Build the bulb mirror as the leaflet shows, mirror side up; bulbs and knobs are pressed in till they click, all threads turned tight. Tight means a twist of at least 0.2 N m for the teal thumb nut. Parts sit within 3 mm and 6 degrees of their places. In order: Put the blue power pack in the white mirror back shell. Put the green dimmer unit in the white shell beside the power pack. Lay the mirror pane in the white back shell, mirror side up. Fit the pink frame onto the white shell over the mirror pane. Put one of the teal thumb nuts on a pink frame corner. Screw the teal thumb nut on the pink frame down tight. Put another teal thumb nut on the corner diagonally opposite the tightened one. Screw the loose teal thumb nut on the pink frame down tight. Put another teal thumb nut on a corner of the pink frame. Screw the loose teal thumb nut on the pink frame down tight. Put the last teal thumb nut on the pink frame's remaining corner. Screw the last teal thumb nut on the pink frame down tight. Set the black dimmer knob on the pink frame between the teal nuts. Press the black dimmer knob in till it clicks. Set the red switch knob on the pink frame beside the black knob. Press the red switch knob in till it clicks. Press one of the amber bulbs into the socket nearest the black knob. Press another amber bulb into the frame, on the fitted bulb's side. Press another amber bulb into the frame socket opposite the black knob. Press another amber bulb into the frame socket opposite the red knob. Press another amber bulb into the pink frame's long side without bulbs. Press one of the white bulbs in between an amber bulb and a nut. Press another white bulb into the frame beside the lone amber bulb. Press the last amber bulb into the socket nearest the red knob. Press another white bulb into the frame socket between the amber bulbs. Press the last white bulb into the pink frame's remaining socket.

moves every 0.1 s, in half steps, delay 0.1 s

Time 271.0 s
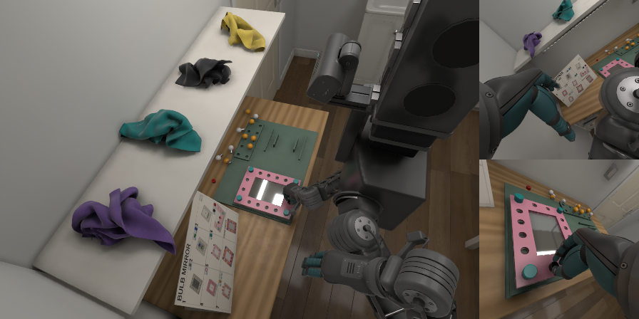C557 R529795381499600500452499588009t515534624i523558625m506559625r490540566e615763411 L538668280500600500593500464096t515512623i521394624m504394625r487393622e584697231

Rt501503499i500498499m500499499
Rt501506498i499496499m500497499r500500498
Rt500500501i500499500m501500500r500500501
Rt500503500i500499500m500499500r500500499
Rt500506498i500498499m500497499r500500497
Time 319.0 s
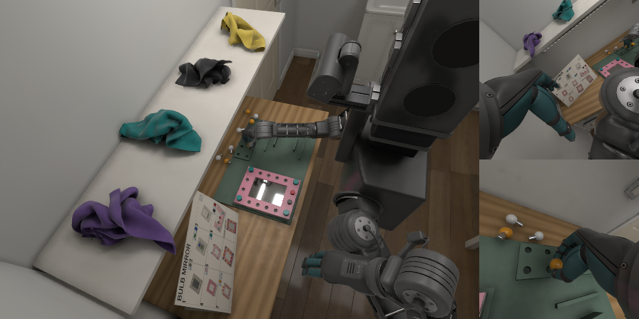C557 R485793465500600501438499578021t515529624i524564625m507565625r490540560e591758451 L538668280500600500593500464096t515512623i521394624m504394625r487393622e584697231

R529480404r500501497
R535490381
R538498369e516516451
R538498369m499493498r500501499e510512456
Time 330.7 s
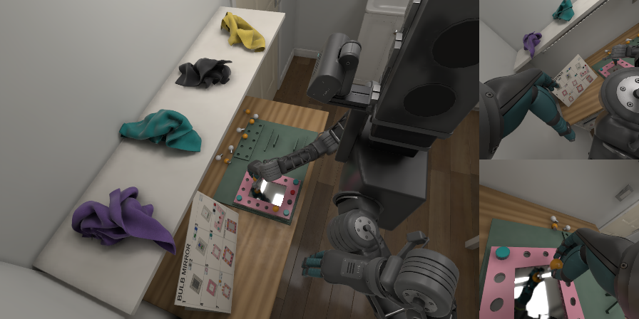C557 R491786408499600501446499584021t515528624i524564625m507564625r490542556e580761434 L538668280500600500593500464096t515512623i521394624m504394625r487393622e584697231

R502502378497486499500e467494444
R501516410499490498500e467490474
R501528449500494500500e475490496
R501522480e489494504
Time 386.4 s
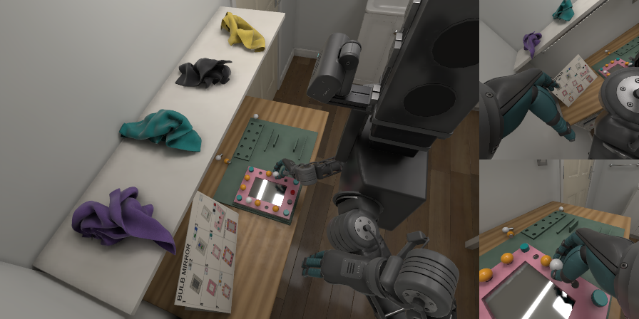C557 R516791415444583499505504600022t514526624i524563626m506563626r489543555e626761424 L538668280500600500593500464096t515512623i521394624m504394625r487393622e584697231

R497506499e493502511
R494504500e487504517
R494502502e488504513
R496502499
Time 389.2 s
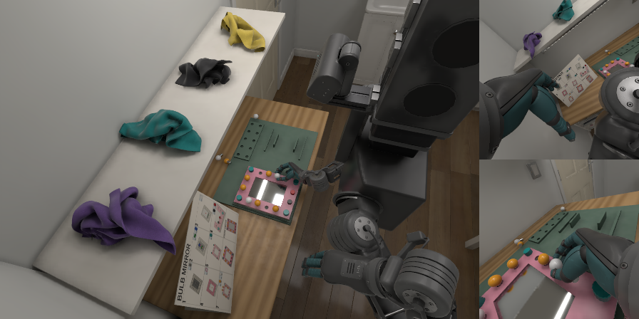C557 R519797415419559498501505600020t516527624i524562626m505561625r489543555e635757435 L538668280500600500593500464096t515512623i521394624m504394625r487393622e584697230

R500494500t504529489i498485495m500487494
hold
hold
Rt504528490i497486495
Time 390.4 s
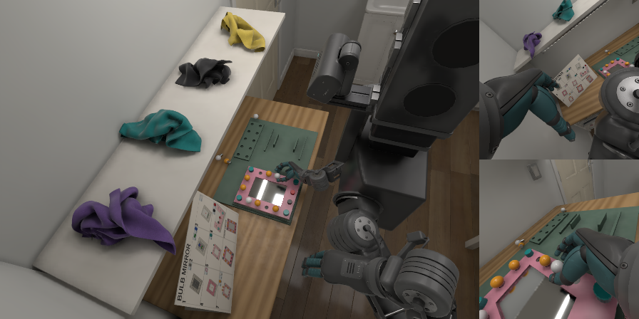C557 R519795415419559498501505600043t515517625i524574626m505575625r490541560e635757435 L538668280500600500593500464096t515512623i521394624m504394625r487393622e584697230

Rm501499500r500500504
Rr500500503
hold
hold
R509488501
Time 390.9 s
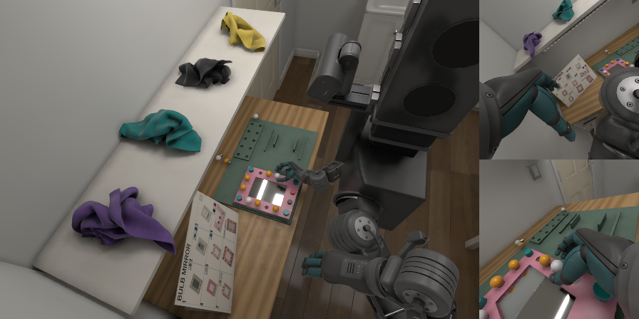C557 R519795415419559498501505600042t515518625i524575626m506575625r490541566e635757435 L538668280500600500593500464096t515512623i521394624m504394625r487393622e584697230

R525468504502500499500
R513460512512490491500
R475466524529474479500e476502540
R438474533538464471500e448510551
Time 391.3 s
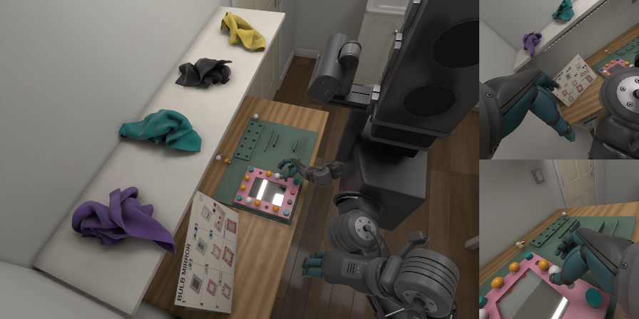C557 R521790417422563497496500600042t515518625i524575626m506575625r490541566e638755437 L538668280500600500593500464096t515512623i521394624m504394625r487393622e584697230

R426482535540458469500e436510553
R426488535536456470500e434504558
R424490538534454471500e430498566
R422490537531450469500
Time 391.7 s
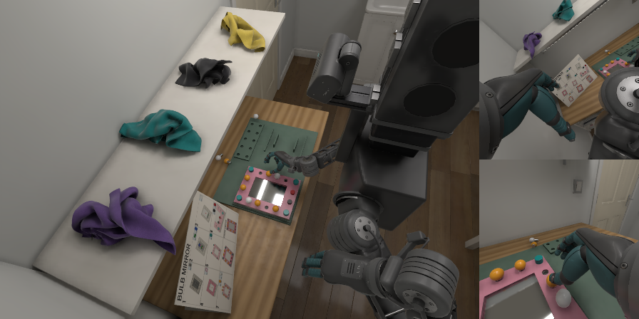C557 R507787424439579496464477591042t515518625i524575626m506575625r490541566e625757448 L538668280500600500593500464096t515512623i521394624m504394625r487393622e584697230

R423492534529448468500
R424494536525446470500
R424496536521446471500e418464574
R422498537520444472500
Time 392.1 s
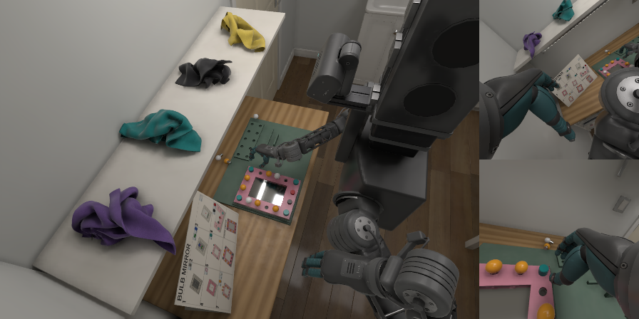C557 R491786432460592495429473565042t515518625i524575626m506575625r490541566e610754462 L538668280500600500593500464096t515512623i521394624m504394625r487393622e584697231

R422500537515442471500
R424506536511442471500
R424512536508442469500
R424520536504442471500
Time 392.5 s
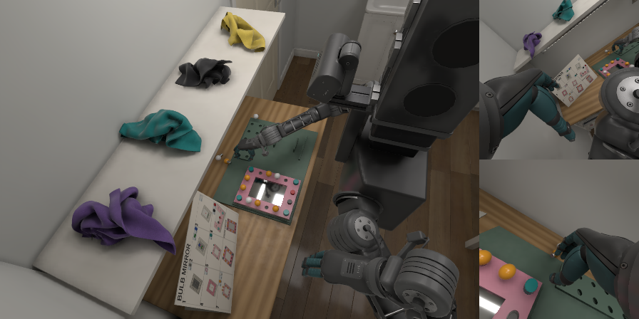C557 R477787439480598494407483532042t515518625i524575626m506575625r490541566e592744475 L538668280500600500593500464096t515512623i521394624m504394625r487393622e584697230

R423526534501440472500
R427532533497444474500
R434532530496450476500
R441532526494454479500
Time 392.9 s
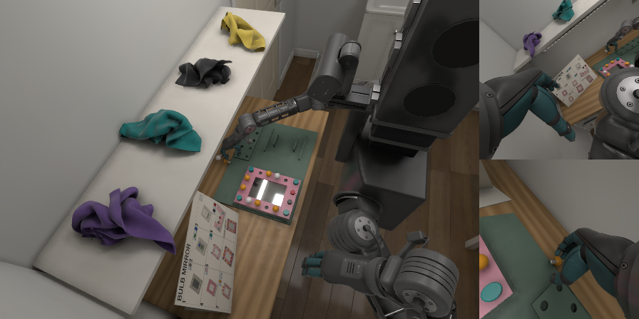C557 R461793447507599492401506487042t515518625i524575626m506575625r490541566e571734478 L538668280500600500593500464096t515512623i521394624m504394625r487393622e584697230

R450528520494462483500
R457522518493470488500
R469520515494474489500
R482514509497484492500
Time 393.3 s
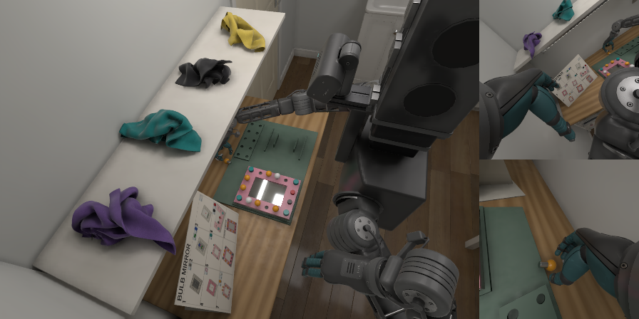C557 R451798452521597491409516462042t515518625i524575626m506575625r490541566e551728467 L538668280500600500593500464096t515512623i521394624m504394625r487393622e584697230

hold
hold
R501500504
R501500502500500500500
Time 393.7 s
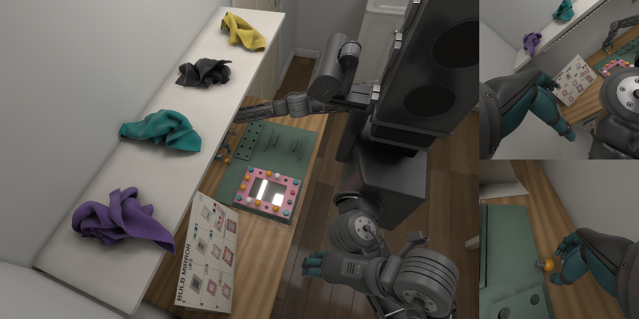C557 R450799452524597491411518457042t515518625i524575626m506575625r490541566e544725461 L538668280500600500593500464096t515512623i521394624m504394625r487393622e584697230

hold
R500508494
R501522485
R506532481
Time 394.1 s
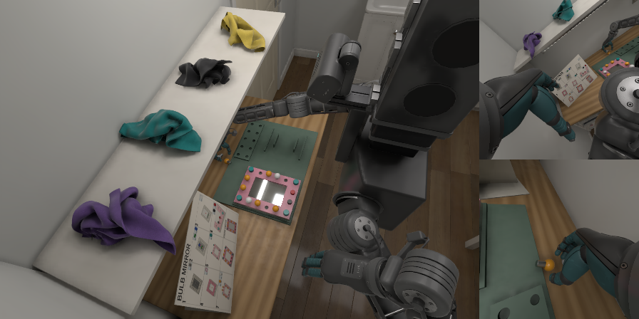C557 R450800452524597491411518457042t515518625i524575626m506575625r490541566e544726461 L538668280500600500593500464096t515512623i521394624m504394625r487393622e584697230

R508534487
R506524494
R503510497
hold
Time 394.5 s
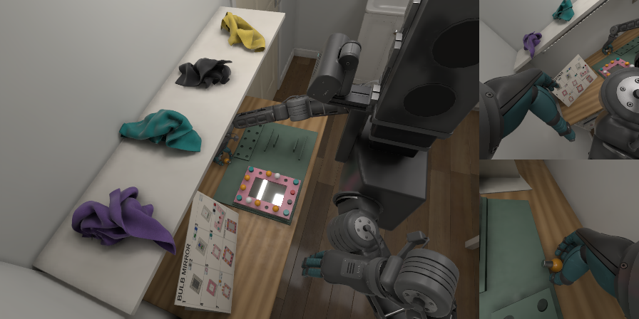C557 R451806449524597491411518457042t515518625i524575626m506575625r490541566e544728458 L538668280500600500593500464096t515512623i521394624m504394625r487393622e584697230

hold
hold
Rt500505500i500494500m500495500
hold
Rt500505500i499494500m500495500
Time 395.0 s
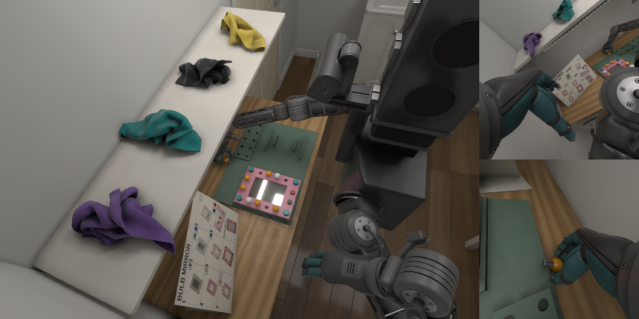C557 R451806449524597491411518457037t515521625i524572626m506573625r490541566e545728459 L538668280500600500593500464096t515512623i521394624m504394625r487393622e584697230

Rt500505500i499494500m500495500
Rt500505500i500494500m500495500
Rt500505500i500494500m500495500
Rt500501500i500499500m500495500
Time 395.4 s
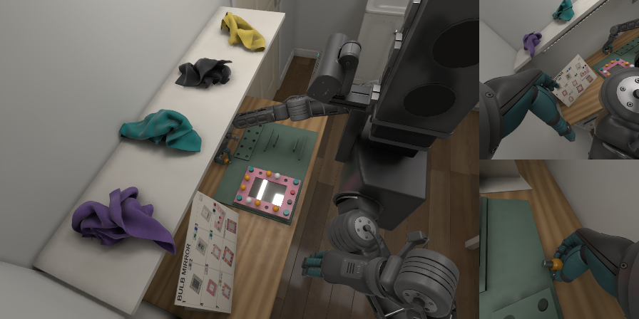C557 R451806449524597491411518457025t515526625i524566626m506566625r490541566e545728459 L538668280500600500593500464096t515512623i521394624m504394625r487393622e584697230

Rm500495499
Rt500506499i500495499m500499499
Rt501512497i499493498m500498498r500500498
Rt501514496i499493498m500497498r500500497
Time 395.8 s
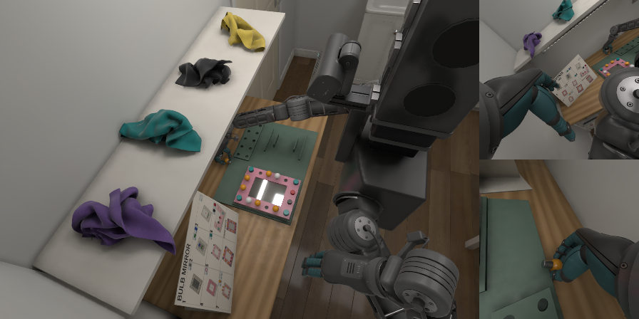C557 R451806449524597491411518457024t515526625i524564626m506564625r490541566e545728459 L538668280500600500593500464096t515512623i521394624m504394625r487393622e584697230

Rt501513497i499493498m500495499
R501494497504508501500i499492498r500500497
R507480489511524500500r500500497
R517476481518538498500
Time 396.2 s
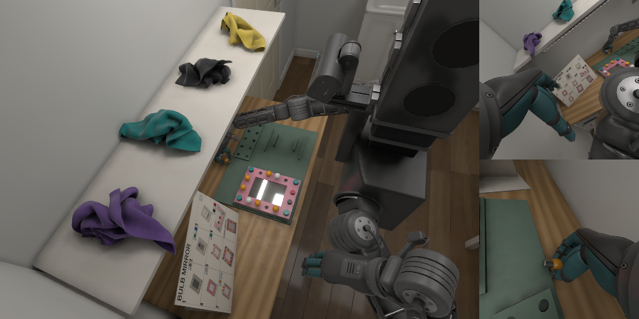C557 R451805449523597492411518459022t515527625i524565626m507564625r490541562e546728460 L538668280500600500593500464096t515512623i521394624m504394625r487393622e584697230

R521484475523548498500t502513497m499495498r500500497
R521490469524554502500t502516496i498491497m499494497
R523494468525558504500r500501497e517508511
R523494470527560505500
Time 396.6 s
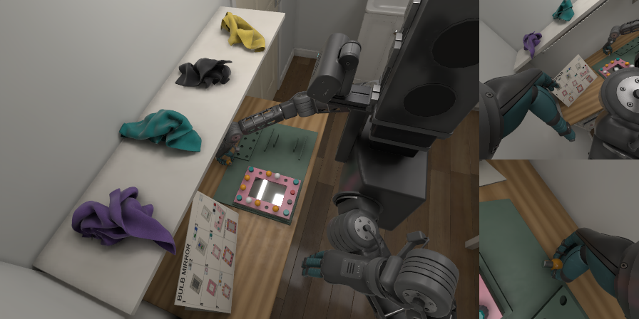C557 R456801443522598500402522498022t515527625i524564626m506563625r490541558e554731467 L538668280500600500593500464096t515512623i521394624m504394625r487393622e584697230

R520490472526560508500
R521490469527558509500r500501499
R523492468527558509500
R521494469525558510500
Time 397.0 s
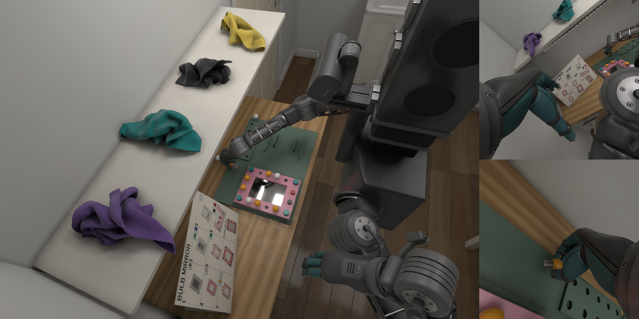C557 R460800439518598509408514537022t515527625i524564626m506563625r490542557e554734465 L538668280500600500593500464096t515512623i521394624m504394625r487393622e584697230

R520500472523556511500
R518510479518544508500
R509518488510524503500
R503520497
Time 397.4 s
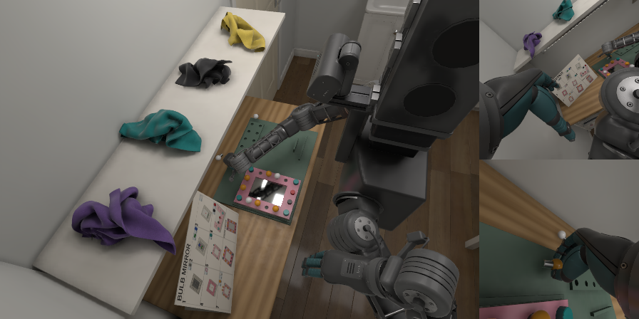C557 R463800433515597518428499570022t515527625i524564626m506563625r490543556e551738454 L538668280500600500593500464096t515512623i521394624m504394625r487393622e584697230

R500512500
hold
hold
hold
Rt501509498i500495499m500497499
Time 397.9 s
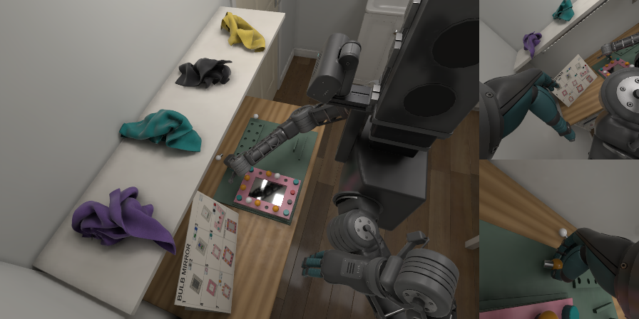C557 R464802433516597519431498572022t515527625i524564626m506563625r490543556e550739452 L538668280500600500593500464096t515512623i521394624m504394625r487393622e584697230

Rt500501500i500499500m500499500
Rt500498500i500502500m500502500
Rt500496500i499504500m500504500
Rt500492500i500510500m500510500r500499502
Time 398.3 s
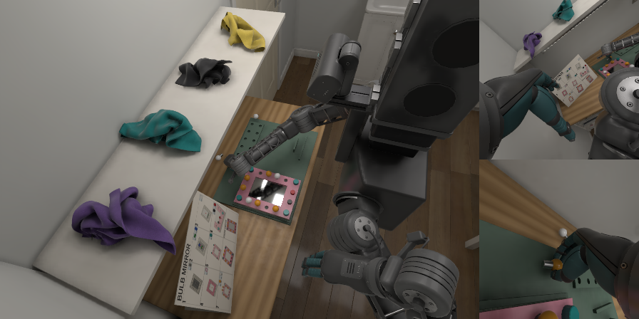C557 R464802433516597519431498572026t514525625i524566626m506565625r490543556e550739452 L538668280500600500593500464096t515512623i521394624m504394625r487393622e584697230

Ri500510499m500510500r500499505
Ri500506499r500498506
Rt501499499r500499506
Rr500499505
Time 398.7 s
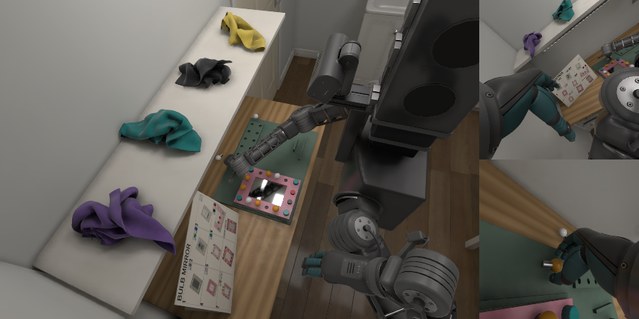C557 R464802433516597519431498572042t514518625i524575625m506575625r490541561e550739452 L538668280500600500593500464096t515512623i521394624m504394625r487393622e584697230

Rm501500500
hold
hold
R502488506486492507500e520496537
R507478512467482514500e547496572
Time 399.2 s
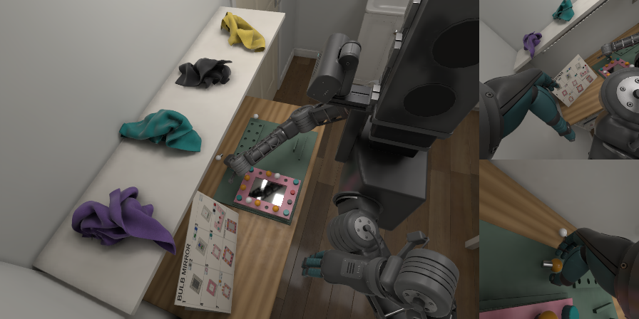C557 R464802433516597519431498572042t515518624i523575625m507575625r490540566e550739452 L538668280500600500593500464096t515512623i521394624m504394625r487393622e584697230

R511480524454474521500e575498590
R513490523448470525500e592500588
R515496524447468530500e598496582
R516496526446468534500e596490571
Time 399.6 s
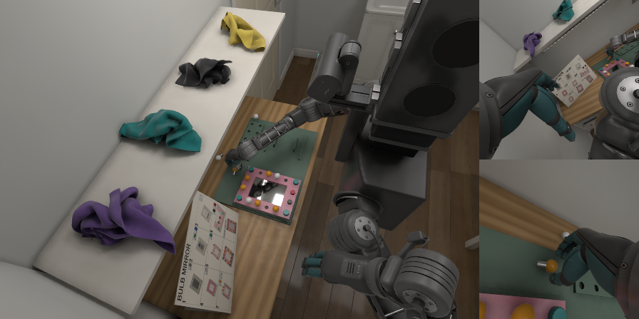C557 R465799435504600496421506561042t515518624i523575625m507575625r490540566e564738468 L538668280500600500593500464096t515512623i521394624m504394625r487393622e584697231

R516498526448470538500e590484561
R513498525452472539500
R509496518469484526500
hold
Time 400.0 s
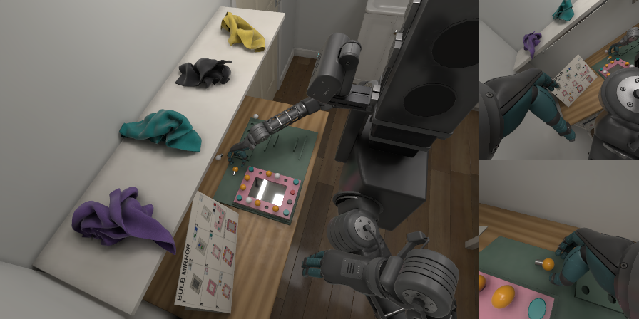C557 R467799438486591460408504539042t515518624i523575625m507575625r490540566e581735481 L538668280500600500593500464096t515512623i521394624m504394625r487393622e584697230

hold
hold
R491510488500496500500
R482520475501494502500
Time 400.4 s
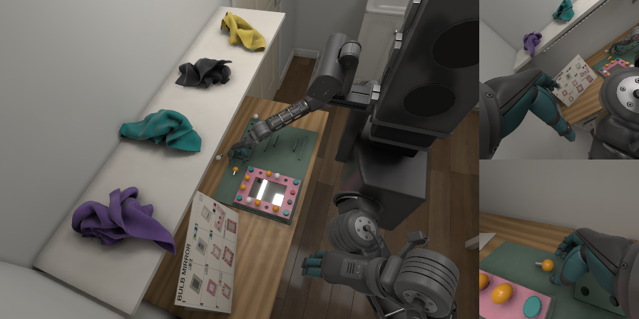C557 R468798439481585451406500535042t515518624i523575625m507575625r490540566e583734482 L538668280500600500593500464096t515512623i521394624m504394625r487393622e584697230

R481524471
R490522478500498500500
R496514489
hold
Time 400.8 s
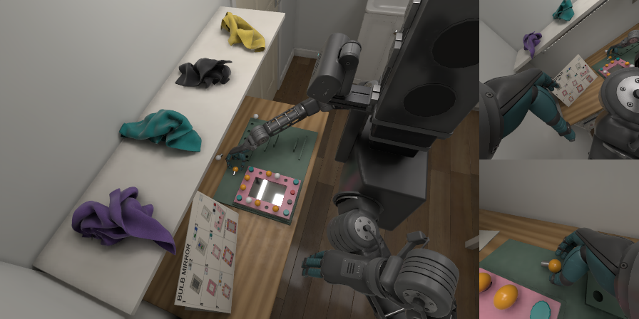C557 R465802435482585451405499532042t515518624i523575625m507575625r490540566e579737479 L538668280500600500593500464096t515512623i521394624m504394625r487393622e584697230

hold
hold
R500500500t500504500i500496500m500496500
hold
Rt500504500m500495500
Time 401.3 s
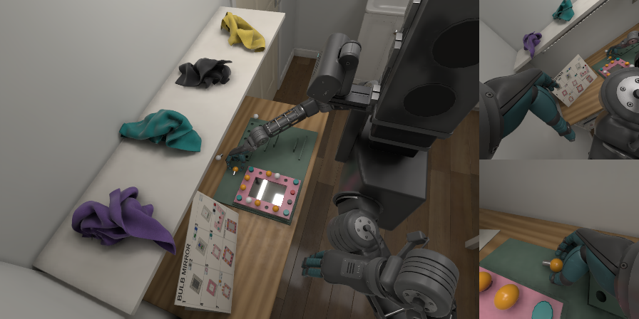C557 R465803434483585451405499532039t515520624i523573625m507573625r490540566e579737478 L538668280500600500593500464096t515512623i521394624m504394625r487393622e584697230

Rt500503500i500497500m500496500
Rt500503500i500497500m500496500
Rt500503500i500496500m500496500
Rt499503500i500497500m500496500
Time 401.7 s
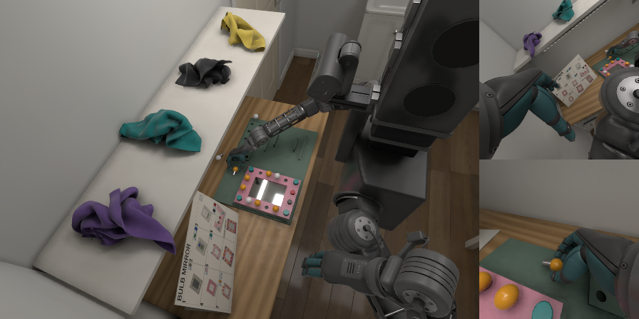C557 R465803434483585451405499532030t516524624i523569625m507568625r490540566e579737478 L538668280500600500593500464096t515512623i521394624m504394625r487393622e584697230

Rt499503500i500497500m500496500
Rt500503500i500497500m500495500
Rt500498500i500497500m499500500
Ri500496500m500501500
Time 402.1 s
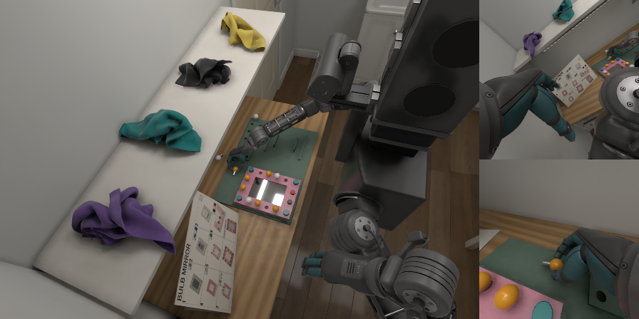C557 R465803434483585451405499532024t515526624i523566625m507564625r490540566e579737478 L538668280500600500593500464096t515512623i521394624m504394625r487393622e584697230

Rt500499500i500496500
Rt500506499i500500499m500497499
Rt501510498i500499499m500495498r500500497
R502486499t501508499m500496499
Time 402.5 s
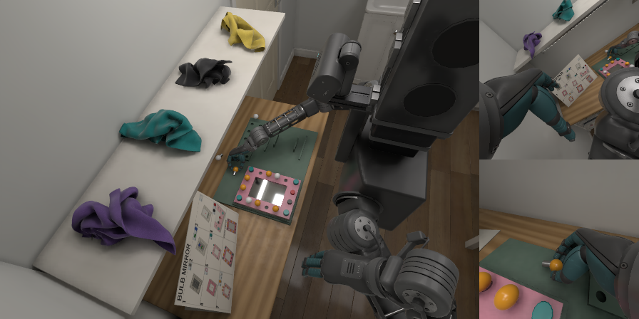C557 R465803434483585451405499532024t515525624i524564625m506564625r490540566e579737478 L538668280500600500593500464096t515512623i521394624m504394625r487393622e584697230

R504460499501500502500i499497499r500500497
R515430495508496504500t500507499i499496499m500496499r500500497
R534408488517490505500t500508498i499495499m499495498
R558410477529482509500t500509498r500500497
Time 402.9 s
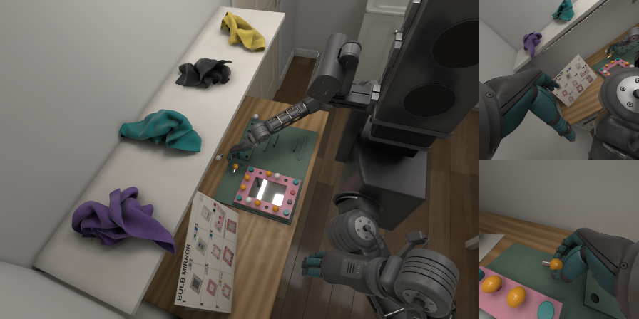C557 R467793433482587453405496530022t515526624i523564625m507563625r490540561e581736481 L538668280500600500593500464096t515512623i521394624m504394625r487393622e584697230

R581432466541474513500t501511497m500495498r500501497e547468536
R599460458547470513500t501512497i499494499m500494498
R606482457550466509500t501513497i499494498r500501498
R607496455551464507500r500501498
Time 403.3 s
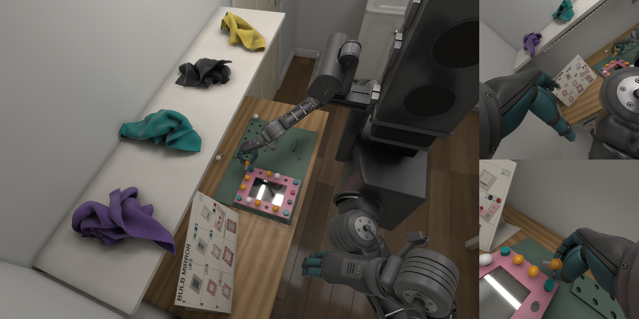C557 R482781428481595474402483512022t515527624i523564625m506563625r490541558e591730488 L538668280500600500593500464096t515512623i521394624m504394625r487393622e584697231

R607500455553464504500
R607500455554464502500r500501499
R606502457552464498500e511500502
R603512456551466494500e502510495
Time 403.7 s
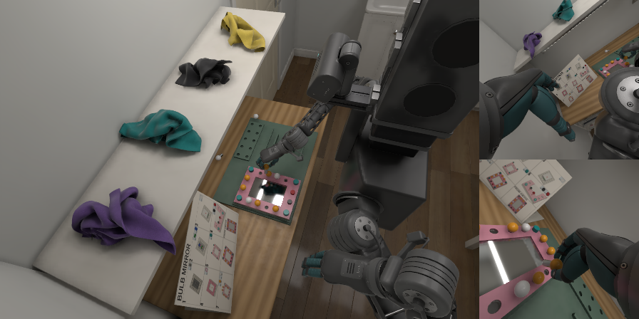C557 R507780419479597511405482476021t515527624i523564625m506563625r490542556e598728489 L538668280500600500593500464096t515512623i521394624m504394625r487393622e584697231

R596530461550468490500
R577544466540474492500
R548550479523484494500
R523542492511494496500t500510497i500495499m500495498r500501500
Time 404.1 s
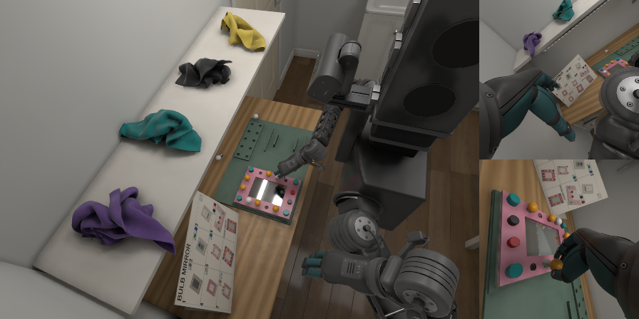C557 R525786412478591536412498453021t515527624i523564625m506563625r490542556e599732487 L538668280500600500593500464096t515512623i521394624m504394625r487393622e584697230

Rt499508498i500496499m500496498
Rm500496499
Rt500508498
hold
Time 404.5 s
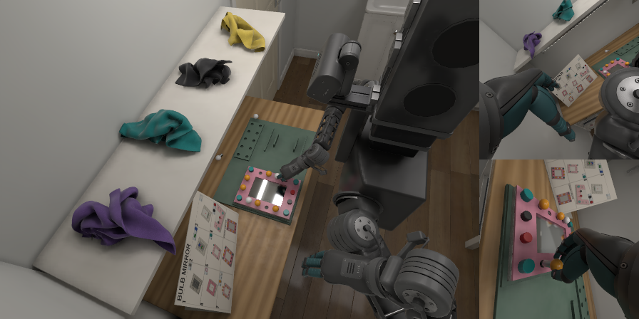C557 R527790412479590539412500452022t514527624i524564625m506563625r490543556e600735485 L538668280500600500593500464096t515512623i521394624m504394625r487393622e584697230

R500502500499500498500
R498506501499498496500
R496508501499498496500
R498508501
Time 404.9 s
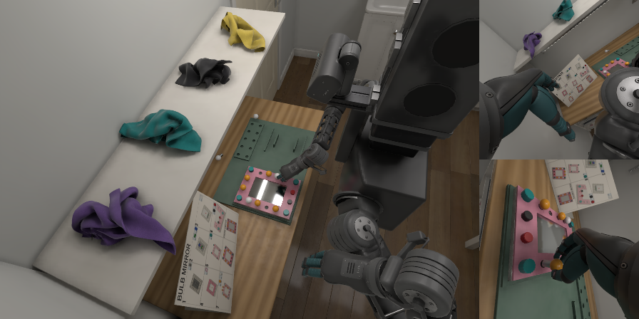C557 R526791412480590538413501452022t514527624i524564625m506563625r490543556e599734485 L538668280500600500593500464096t515512623i521394624m504394625r487393622e584697230

R498506501499500498500
R499504503
R496502506
R498502505
